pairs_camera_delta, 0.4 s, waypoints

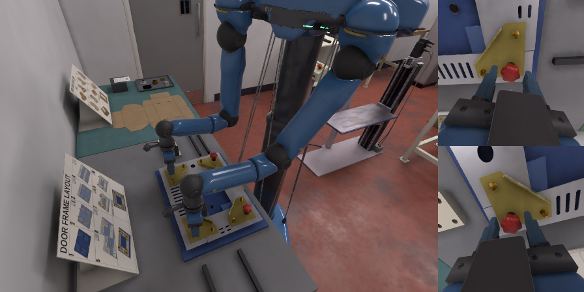R -227 103 1094, -2 77 64, 30 62 -73, 50. L -89 294 849, -3 77 64, 18 64 -75, 50. Base. Camera 861, 3 -77 -64

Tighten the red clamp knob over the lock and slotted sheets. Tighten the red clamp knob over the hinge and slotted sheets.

R: position x=+1 y=+0 z=+0 rotation rx=-0.6 ry=+17.1 rz=+14.3 grip=-19 | L: position x=+0 y=+12 z=+10 rotation rx=-0.6 ry=+17.1 rz=+14.1 grip=-22 | base forward=+0 left=+0 turn_left=+0.0
